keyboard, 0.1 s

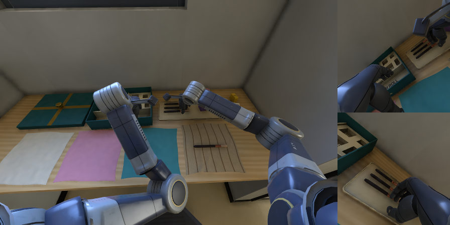R 74 509 481, 0 100 0, -5 0 100, 18, tips 14 30 124, 21 64 125, 4 64 126, -12 64 121, -27 66 109. L -138 428 362, 0 100 0, 5 0 -100, 96, tips 15 12 123, 21 -106 124, 4 -106 125, -13 -107 122, -28 -104 102. Base. Camera 1416, 0 74 67, 100 0 0

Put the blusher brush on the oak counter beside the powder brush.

R> a7 f6 w11 x1
